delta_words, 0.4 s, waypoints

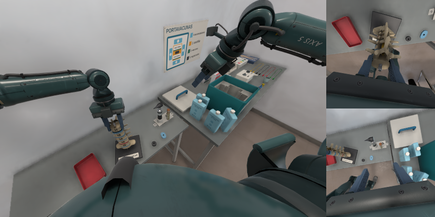R 149 229 377, -28 91 30, 74 0 68, 66. L -205 393 271, 7 96 -25, 96 1 28, 41. Base. Camera 646, 0 72 70, 100 0 0

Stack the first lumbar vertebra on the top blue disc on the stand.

R right 0 tipaway 0 L down 10 away 1 ccw 1 close 5 B500500500
